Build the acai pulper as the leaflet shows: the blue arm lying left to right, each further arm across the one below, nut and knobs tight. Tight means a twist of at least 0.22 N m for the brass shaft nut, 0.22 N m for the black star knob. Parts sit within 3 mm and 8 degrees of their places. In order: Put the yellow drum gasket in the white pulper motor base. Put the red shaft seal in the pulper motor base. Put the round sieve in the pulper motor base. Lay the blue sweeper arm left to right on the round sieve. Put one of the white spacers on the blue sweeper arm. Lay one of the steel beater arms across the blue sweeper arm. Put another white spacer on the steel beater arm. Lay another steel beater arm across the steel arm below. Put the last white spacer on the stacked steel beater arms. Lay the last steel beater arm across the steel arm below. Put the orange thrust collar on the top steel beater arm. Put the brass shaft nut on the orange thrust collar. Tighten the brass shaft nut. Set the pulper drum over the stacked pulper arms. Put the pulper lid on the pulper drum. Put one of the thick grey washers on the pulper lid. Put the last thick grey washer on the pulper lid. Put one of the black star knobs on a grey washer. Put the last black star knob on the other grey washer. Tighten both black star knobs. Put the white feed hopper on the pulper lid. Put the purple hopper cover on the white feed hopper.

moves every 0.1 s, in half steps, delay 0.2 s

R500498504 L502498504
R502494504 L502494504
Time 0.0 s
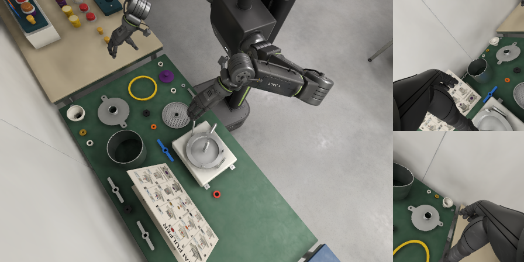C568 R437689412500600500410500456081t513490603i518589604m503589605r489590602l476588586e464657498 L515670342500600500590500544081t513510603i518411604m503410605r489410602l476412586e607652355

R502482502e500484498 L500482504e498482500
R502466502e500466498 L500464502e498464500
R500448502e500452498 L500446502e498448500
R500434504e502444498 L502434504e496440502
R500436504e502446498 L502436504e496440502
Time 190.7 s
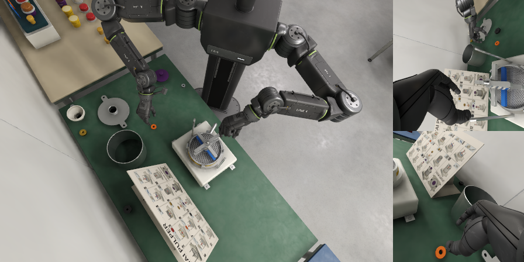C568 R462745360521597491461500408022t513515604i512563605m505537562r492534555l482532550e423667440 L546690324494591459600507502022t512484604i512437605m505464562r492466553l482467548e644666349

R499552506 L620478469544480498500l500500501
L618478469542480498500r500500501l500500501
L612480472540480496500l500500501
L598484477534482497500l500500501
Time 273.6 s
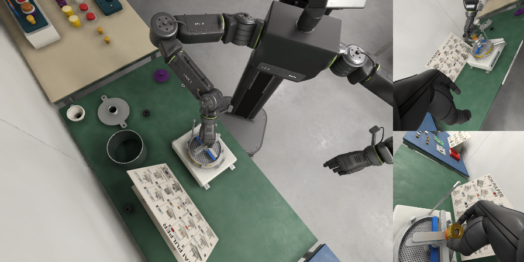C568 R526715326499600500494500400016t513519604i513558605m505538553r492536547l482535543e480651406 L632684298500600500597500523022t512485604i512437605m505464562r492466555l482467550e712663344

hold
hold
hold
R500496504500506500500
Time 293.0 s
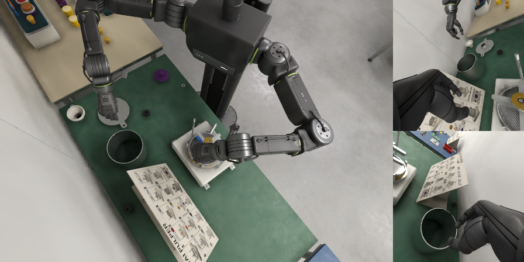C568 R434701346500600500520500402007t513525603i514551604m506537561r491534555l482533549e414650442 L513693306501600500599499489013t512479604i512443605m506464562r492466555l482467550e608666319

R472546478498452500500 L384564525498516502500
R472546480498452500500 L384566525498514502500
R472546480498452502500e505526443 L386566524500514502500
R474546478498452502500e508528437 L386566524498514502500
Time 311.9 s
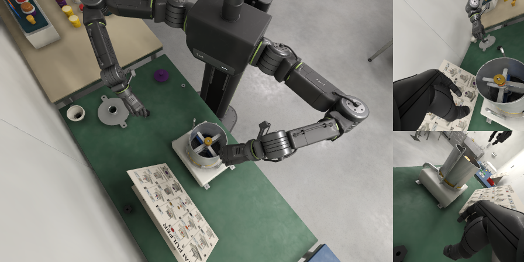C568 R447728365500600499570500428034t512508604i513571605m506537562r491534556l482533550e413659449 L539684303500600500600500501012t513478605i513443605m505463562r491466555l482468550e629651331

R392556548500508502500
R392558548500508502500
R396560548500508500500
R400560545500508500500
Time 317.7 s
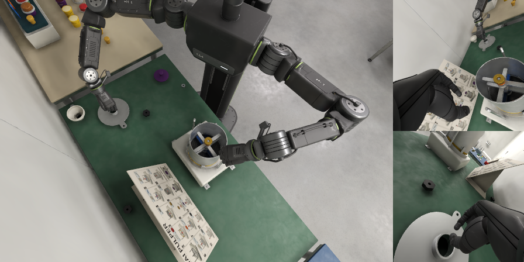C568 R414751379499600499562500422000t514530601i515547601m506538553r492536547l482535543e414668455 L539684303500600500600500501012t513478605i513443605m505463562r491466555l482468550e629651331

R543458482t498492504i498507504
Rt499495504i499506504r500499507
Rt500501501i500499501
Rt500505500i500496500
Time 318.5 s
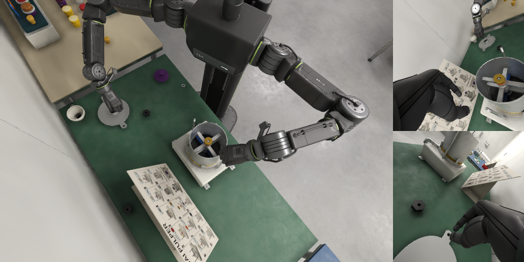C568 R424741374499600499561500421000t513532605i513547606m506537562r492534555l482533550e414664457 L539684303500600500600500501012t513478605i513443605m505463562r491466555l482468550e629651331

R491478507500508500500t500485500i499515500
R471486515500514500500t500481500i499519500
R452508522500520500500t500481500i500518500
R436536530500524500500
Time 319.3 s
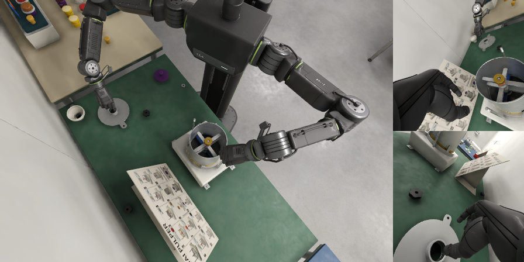C568 R411746380500600500545500411034t513508605i513570606m506537562r492534555l482533550e415665461 L539684303500600500600500501012t513478605i513443605m505463562r491466555l482468550e629651331

R491522507
hold
hold
hold
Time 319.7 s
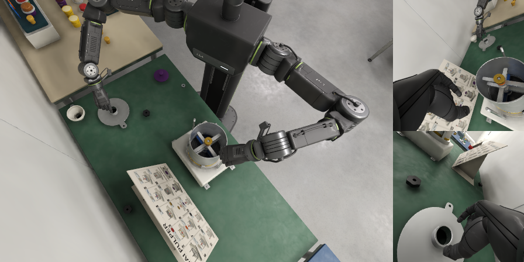C568 R408752381500600500540500408034t513507605i513570605m506537562r492534555l482533550e415667460 L539684303500600500600500501012t513478605i513443605m505463562r491466555l482468550e629651331

R506522499
R510544499500502500500
R510560499
R508558499
R504540502500502502500
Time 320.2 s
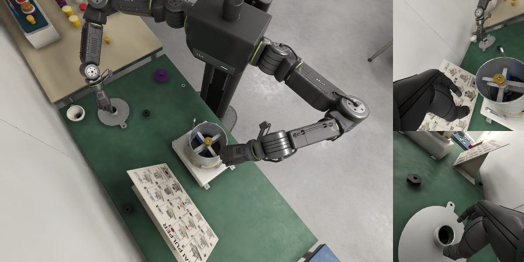C568 R408755381500600500539500408034t513507605i513570605m506537562r492534555l482533550e415668459 L539684303500600500600500501012t513478605i513443605m505463562r491466555l482468550e629651331

R502520502
hold
hold
hold
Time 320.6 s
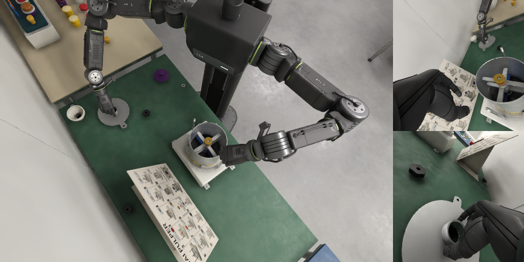C568 R409763381500600500538500408034t513507605i513571605m506537562r492534555l482533550e414671455 L539684303500600500600500501012t513478605i513443605m505463562r491466555l482468550e629651331

hold
Rt500505500i500495500 L502488502
L502480502
Rt500505500 L506488501
Rt500504500i500495500 L508506501
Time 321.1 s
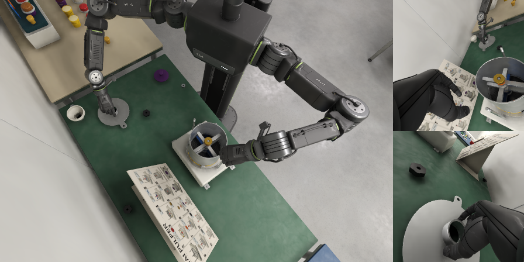C568 R409763381500600500538500408033t513508605i513570606m506537562r492534555l482533550e414671455 L539684303500600500600500501012t513478605i513443605m505463562r491466555l482468550e629651331

Rt500500499i500499500 L508514501
Rt501511498i501488498m500500499r500500499l500500499
Rt501522496i502478495m500500497r500500497l500500498 L502502502
Rt502530493i503471491
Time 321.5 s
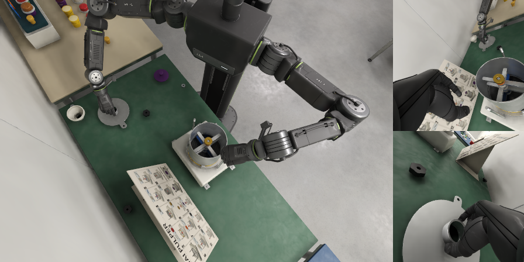C568 R409763381500600500538500408028t513511604i513566606m506537562r492534555l482533550e414671455 L540684303500600500600500501012t513478605i513443605m505463562r491466555l482468550e630651332

Rm500500497l501500498
Rt502531491i504470490m500500497r500500498l501500498
Rt503531491r500500498
R500494500m500500497r500500498l500500498
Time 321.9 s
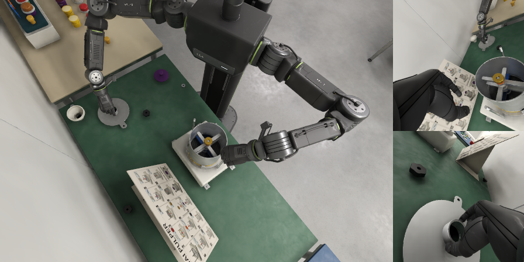C568 R409763381500600500538500408025t512513604i511564605m506537558r492534552l483533547e414671455 L540684303500600500600500501012t513478605i513443605m505463562r491466555l482468550e630651332

R504476498r500500498l500500498
R510454495
R527426488m500500498r500500498l500500498
R546408480
R566396472 L506498503500500502500
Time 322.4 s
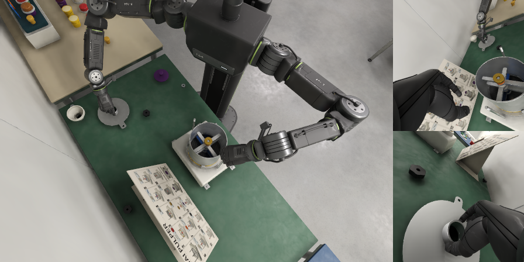C568 R410760380500600500538500408025t513513605i511564605m506537556r492534550l482533545e415669457 L539684302501600500600499501012t513478605i513443605m505463562r491466555l482468550e630651332

R575400467t502531491m500501498r500501499l500501499
R579408465
R583416462
R583418462
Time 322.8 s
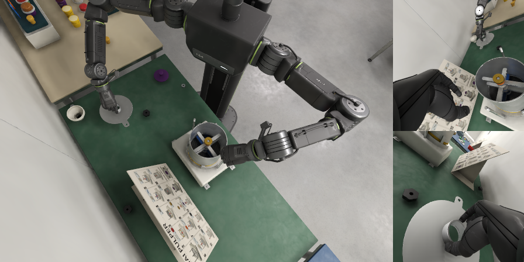C568 R420744376499600500538500408025t513513605i511564605m506537553r492534548l482534543e415664461 L540684303500600500600500501012t513478605i513443605m505463562r491466555l482468550e630651332

R585418464t501531491i505470490r499501499l500501500e494480476
R585418464e495474470
R585420464e493472463
R583420464500502500500e494468452
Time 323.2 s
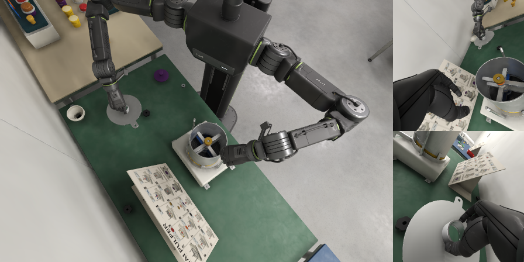C568 R432733370499600500538500408025t513513605i511564605m506538553r492535548l482534543e415662459 L540684303500600500600500501012t513478605i513443605m505463562r491466555l482468550e630651332

R583420462
R583420464
R585420464
R587422464
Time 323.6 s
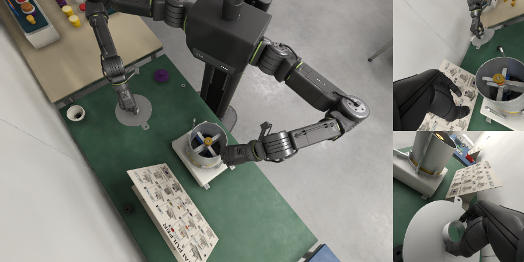C568 R446720363499600500538501407025t512513605i511564605m506538553r491535547l482535543e414657452 L540684303500600500600500501012t513478605i513443605m505463562r491466555l482468550e630651332

R589426462
R591432460e512454413
R593436460e518448410
R597442459e525450403
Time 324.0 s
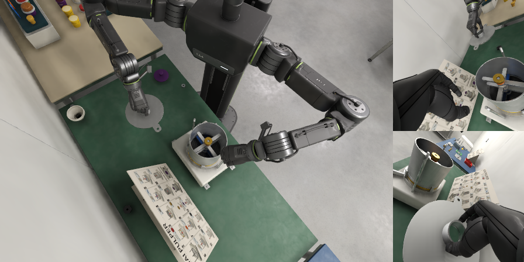C568 R463707356499600501537501407025t511513605i512564605m506538553r491535547l482535543e414649437 L540684303500600500600500501012t513478605i513443605m505463562r491466555l482468550e630651332

R599448459e533452401
R601454457e539458398
R600458455e549460397
R603462457e555462401
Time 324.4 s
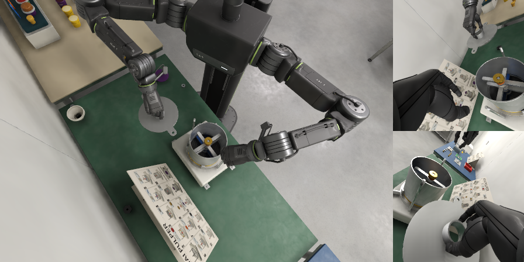C568 R479698348499600501538501407025t511513605i512564605m506538553r491535547l482535543e419641420 L540684303500600500600500501012t513478605i513443605m505463562r491466555l482468550e630651332

R603462457e564464404
R603462457e568468410
R603462457e573470415
R603462457498502500500e577472419
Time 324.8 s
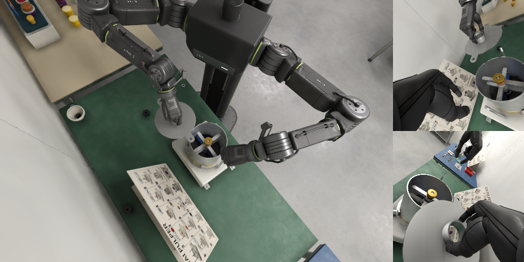C568 R497692340499600501538501407025t511513605i512564605m506538553r491535547l482535543e429634403 L540684302500600500600500501012t513478605i513443605m505463562r491466555l482468550e630651332

R601468457e582478424
R601482457e584488426
R595504459e580500433
R570528472e561512446
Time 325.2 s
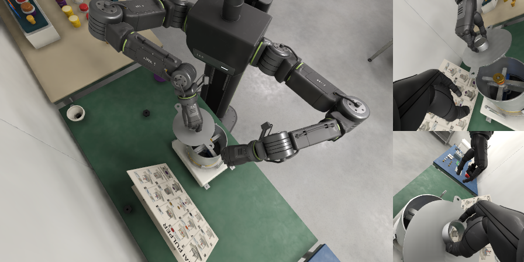C568 R514688332499600501537502407025t511513605i512564605m506538553r491535547l482535543e443630389 L540684302500600500600500501012t513478605i513443605m505463562r491466555l482468550e630651332

R541546484e539526460
R516538495e516522478
Re505514490
hold
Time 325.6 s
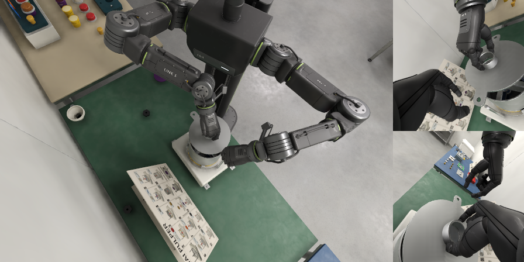C568 R526693326499600501537501407025t511513605i512564605m506538553r491535547l482535543e452633382 L540684302500600500600500501012t513478605i513443605m505463562r491466555l482468550e630651332

hold
hold
hold
hold
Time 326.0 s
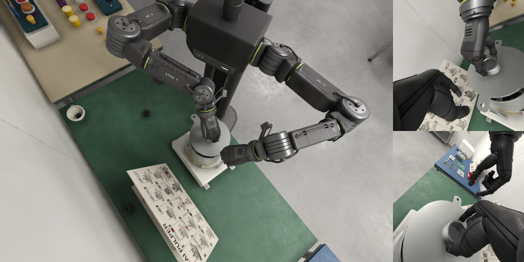C568 R526695326499600501537501407025t511513605i512564605m506538553r491535547l482535543e452634381 L540684302500600500600500501012t513478605i513443605m505463562r491466555l482468550e630651332

hold
R497494506t504531491r500501499 L497498506
R497494506
hold
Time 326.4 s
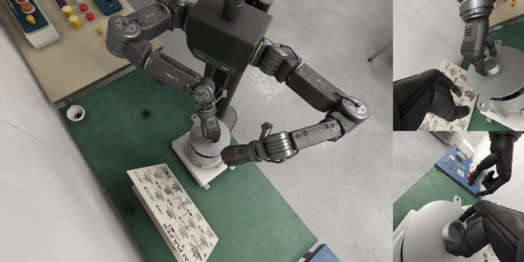C568 R526695326499600501537501407025t511513605i512564605m506538553r491535547l482535543e452634381 L540684302500600500600500501012t513478605i513443605m505463562r491466555l482468550e630651332

hold
R498492504
hold
hold
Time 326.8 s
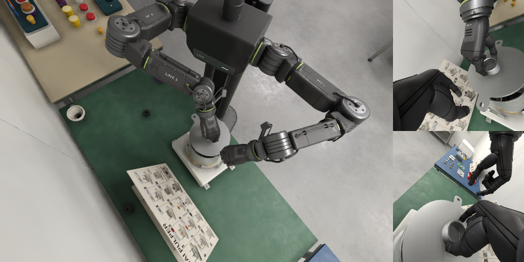C568 R526696327499600501537501407025t512513605i512564605m506538553r491536547l482535543e451634381 L540684303500600500600500501012t513478605i513443605m505463562r491466555l482468550e630651332

R500502504498500500500
R502514504
R502528504
R500534504e505518490
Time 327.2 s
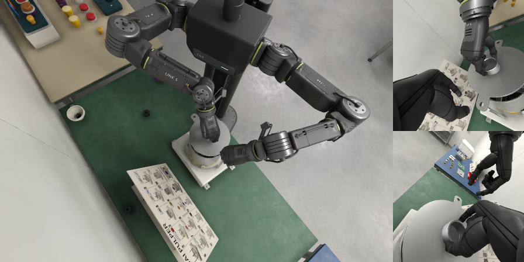C568 R526696326499600500537501407025t512513605i512564605m506538553r491536547l482535543e451634381 L540684303500600500600500501012t513478605i513443605m505463562r491466555l482468550e630651332

R498534504e507520489
R499530506e503518492
R499526506e505518491
R500518504e503512494
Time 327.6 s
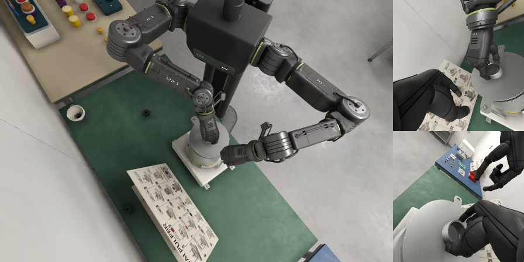C568 R526702326499600500537500407025t512513605i512564605m506538553r491536547l482535543e452637380 L540684303500600500600500501012t513478605i513443605m505463562r491466555l482468550e630651332

R500508504e504508496
Re504508496
hold
hold
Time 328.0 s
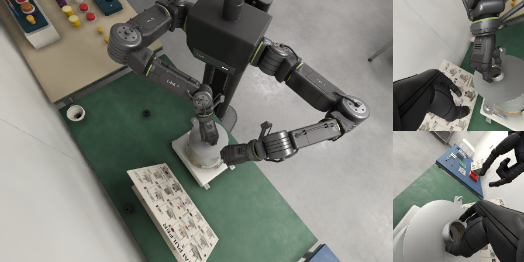C568 R526705327499600500537500407025t512513605i512564605m506538553r491536547l482535543e452639379 L540684303500600500600500501012t513478605i513443605m505463562r491466555l482468550e630651332

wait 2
R496506502
hold
R496506500
R500506500
R502506500
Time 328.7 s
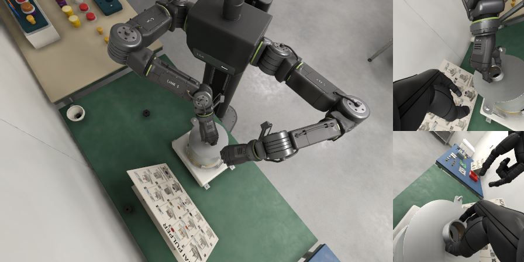C568 R526706327499600500537500407025t512513605i512564605m506538553r491536547l482535543e452640379 L540684303500600500600500501012t513478605i513443605m505463562r491466555l482468550e630651332

R504504502
R503496506
R503496510 L500496504
R499498510
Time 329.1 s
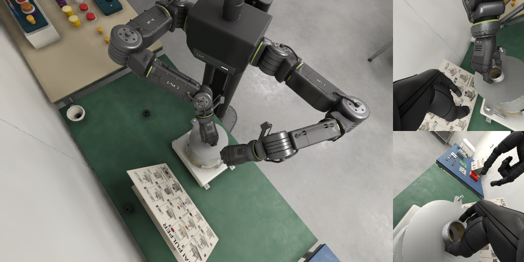C568 R526707326499600500537500407025t512513605i512563605m506538553r491536547l482535543e452640379 L540684303500600500600500501012t513478605i513443605m505463562r491466555l482468550e630651332

hold
R495498507
R492496505
R492496503
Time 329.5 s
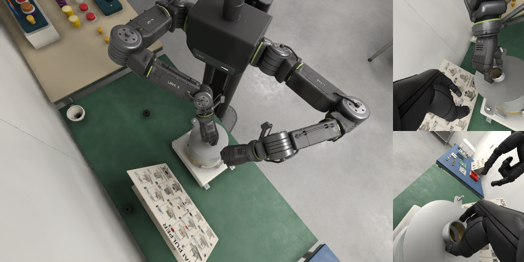C568 R526707327499600500537500407025t512513605i512564605m506538553r491536547l482535543e452640379 L540684302500600500600500501012t513478605i513443605m505463562r491466555l482468550e630651332

R494498501
R498498502
hold
R500498504
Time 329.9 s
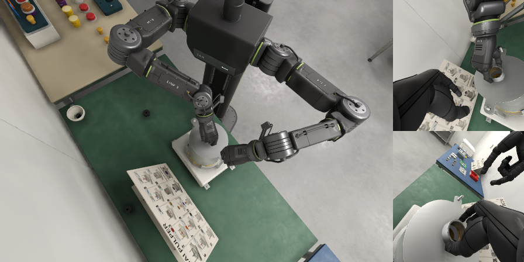C568 R526707327499600500537500407025t513513605i512564605m506538553r491536547l482535543e451640379 L540684303500600500600500501012t513478605i513443605m505463562r491466555l482468550e630651332

hold
hold
R498494504
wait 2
L498498504
R498492504
hold
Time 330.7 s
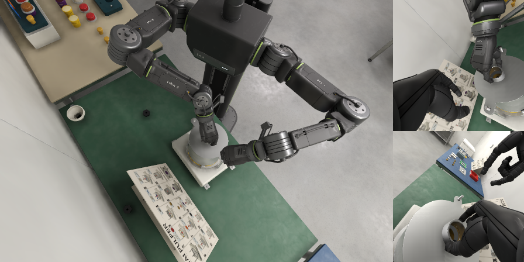C568 R526706327499600500537500407025t512513605i512564605m506538553r491536547l482535543e451640379 L540684303500600500600500501012t513478605i513443605m505463562r491466555l482468550e630651332

hold
hold
Rt501531491
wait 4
R498498504t500518496i502482496
Rt500502500i500498500
Rt500499500i500501500
Rt500498500i500501500
Rt500498500i500501500
Rt500498500i500502500
Rt500494500i500507500m500499503r500500501l500500501
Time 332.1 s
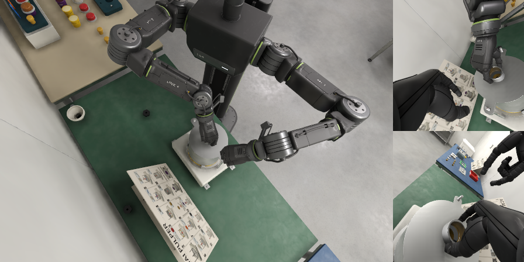C568 R526706327499600500537500407029t512511605i512567606m506538553r491536547l482535543e451640379 L540684303500600500600500501012t513478605i513443605m505463562r491466555l482468550e630651332

Rt500496500m500499506r500498505l500498504
Ri500503500m500499507r500499504l500499503
Ri501499500m500500506r500497504l501498504
Rt501501500r500498503l501499503
Rm500500502l501499503
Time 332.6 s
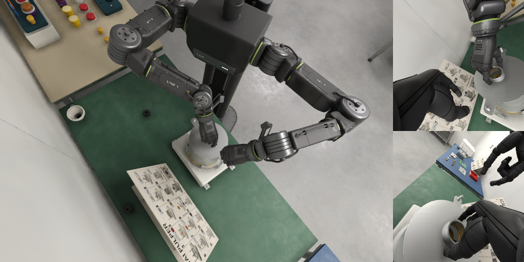C568 R526706327499600500537500407036t512507605i512573606m506537559r491535551l481534546e451640379 L540684303500600500600500501012t513478605i513443605m505463562r491466555l482468550e630651332

Rr500500502
Rm500500501
Rl500500501
Rr500501501
R498490504
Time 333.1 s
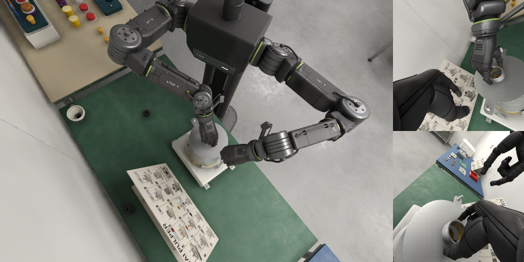C568 R526706327499600500537500407034t513507605i513572606m506537562r492533554l482533550e451640379 L540684303500600500600500501012t513478605i513443605m505463562r491466555l482468550e630651332

R496470504r500501501
R481454510r500500501
R450446521
R415458532500504500500
R389484542500512502500e422486571
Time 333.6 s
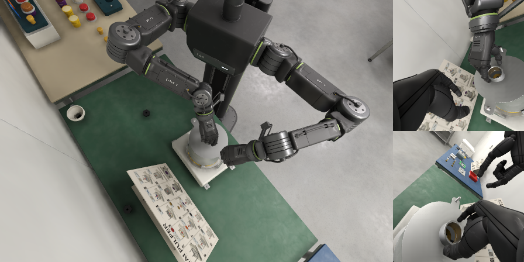C568 R524701327499600500537500407034t513507605i513571606m506537562r492534555l482533550e448637382 L540684303500600500600500501012t513478605i513443605m505463562r491466555l482468550e630651332

R376510545500518504500e422498575
R374528547501522506500e425508577
R374536547503522506500e427518581
R374538547503522506500e431524584
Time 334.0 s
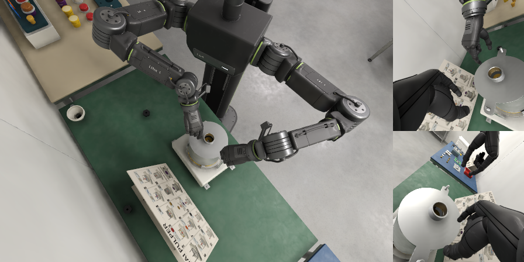C568 R506699334498600499530500405034t513507605i513571606m506537562r492534556l482533550e435636395 L540684303500600500600500501012t513478605i513443605m505463562r491466555l482468550e630651332

R374538549503522506500e438526588
R374538549503522506500e444526591
R374538549503524506500
R374538547503524506500
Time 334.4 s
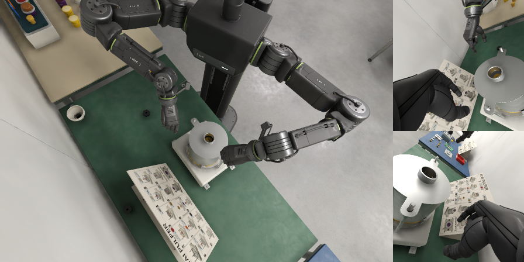C568 R484705341495600500518501402034t513507605i513571606m506537562r492534556l482533550e423640410 L540684303500600500600500501012t513478605i513443605m505463562r491466555l482468550e630651332

R374540547503524506500
R374540547503522508500e469534597
R374538547501522508500e477528596
R374538547501522508500e482532594
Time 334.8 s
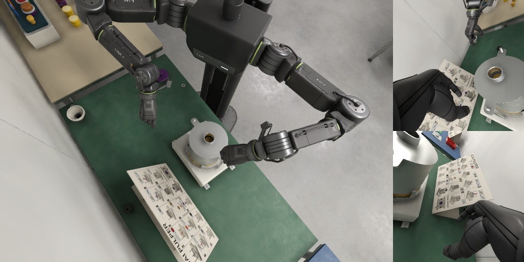C568 R463712349493600502504502400034t513507605i513571606m506537562r492534556l482533550e416646427 L540684303500600500600500501012t513478605i513443605m505463562r491466555l482468550e630651332

R376536545501522506500e488544589
R374538547503524506500e492548589
R374538547503524506500e499538576
R376538547501522506500e502532572
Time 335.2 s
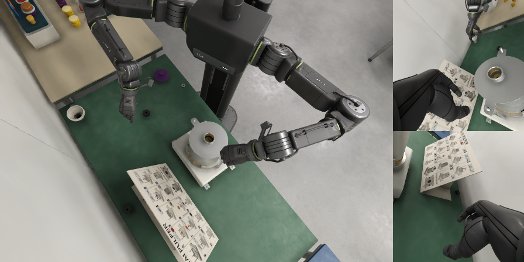C568 R444718355490599503493503400034t513507605i513571606m506537562r492534556l482533550e413651440 L540684303500600500600500501012t513478605i513443605m505463562r491466555l482468550e630651332

R378536545501522506500e505530560
R376536545501522508500e506528550
R376536545501522508500
R376536545501522508500
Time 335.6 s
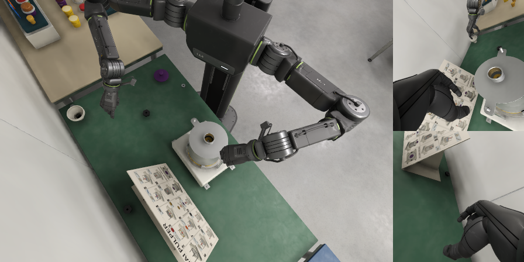C568 R422724363488599506479503402034t513507605i513571606m506537562r492534556l482533550e414657453 L540684303500600500600500501012t513478605i513443605m505463562r491466555l482468550e630651332

R376536545501524506500
R376536545501524506500
R376536545501524506500
R376534545501522508500
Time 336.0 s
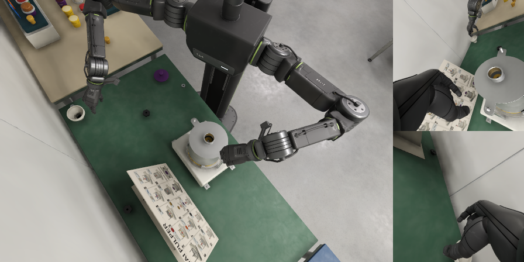C568 R397732371485599508465503406034t513507605i513571606m506537562r492534556l482533550e415661460 L540684303500600500600500501012t513478605i513443605m505463562r491466555l482468550e630651332

R376536545501522508500
R378538545501522508500
R383546541501522506500
R391560538501522506500
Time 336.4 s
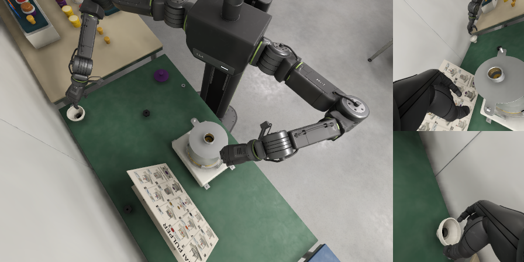C568 R376738379483598511453502412034t513507605i513571606m506537562r492534556l482533550e415663459 L540684303500600500600500501012t513478605i513443605m505463562r491466555l482468550e630651332

R412572530501520506500
R441578519501518508500
R471566509501514506500
R490540503
